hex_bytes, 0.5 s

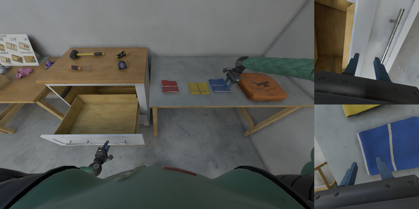R 590 621 665, -8 99 -7, -1 7 100, 50. L -409 892 254, -1 46 89, 0 89 -46, 39. Base. Head 0 53. Camera 1486, 0 80 60, 100 0 0

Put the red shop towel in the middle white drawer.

81C7CD89B7EF7BF8048C693942C6E166A8357F29B5800800800800800
